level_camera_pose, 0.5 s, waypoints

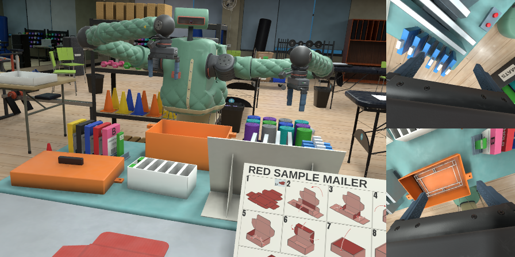R -121 186 1483, 0 100 0, -94 0 34, 110. L 454 284 1436, 2 100 0, -16 1 99, 110. Camera 586, 1 27 96, 100 -5 0
R470546621500600500406500534110 L613571609502600500484501599110

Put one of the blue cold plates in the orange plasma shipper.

R470547621500600500406500534110 L643586607500600500522500598110
